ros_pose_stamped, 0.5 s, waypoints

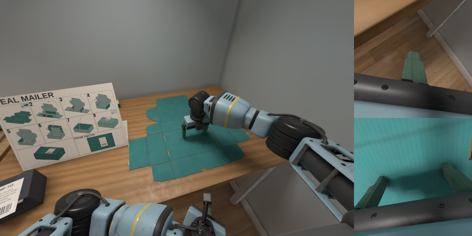R 619 -162 815, 2 0 -100, 16 -99 0, 105. L 297 -137 762, 48 -38 -79, -62 -78 0, 0. Base. Head -8 42. Camera 193 -11 1325, 74 -10 -67, -14 -99 0
right_pose: {position: {x: 0.6190, y: -0.1623, z: 0.8152}, orientation: {x: -0.997, y: -0.082, z: -0.012, w: 0.001}}
right_gripper: {position: 0.1049}
left_pose: {position: {x: 0.2968, y: -0.1370, z: 0.7621}, orientation: {x: 0.894, y: -0.312, z: 0.303, w: 0.108}}
left_gripper: {position: 0.0000}
base: {forward: 0.0000, left: 0.0000, turn_left: 0.000}
head: {pan: -0.139, tilt: 0.733}

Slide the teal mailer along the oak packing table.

right_pose: {position: {x: 0.5616, y: -0.1659, z: 0.8046}, orientation: {x: -0.996, y: -0.085, z: -0.004, w: -0.004}}
right_gripper: {position: 0.1050}
left_pose: {position: {x: 0.2975, y: -0.1373, z: 0.7625}, orientation: {x: 0.894, y: -0.312, z: 0.304, w: 0.108}}
base: {forward: -0.0001, left: 0.0000, turn_left: 0.000}
head: {pan: -0.140, tilt: 0.733}
